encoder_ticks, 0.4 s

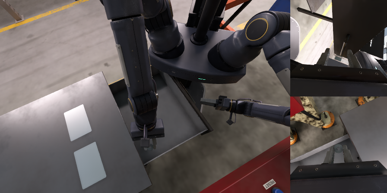R joints -18 43 -11 107 141 -6 20, 543 -85 208, 45 21 -87, 42 -91 0, 24. L joints 32 85 -24 110 65 71 75, 217 119 40, 1 -98 -22, 21 -21 96, 50. Torso joints 513. Camera 571 -55 761, -37 -19 -91, -31 95 -7
1840,2541,1923,3268,3652,1983,2281,24,2410,3013,1780,3302,2790,2857,2902,50,513

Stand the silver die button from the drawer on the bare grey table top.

2092,2547,2128,3141,3638,1861,2126,0,2410,3013,1780,3302,2790,2857,2902,50,513
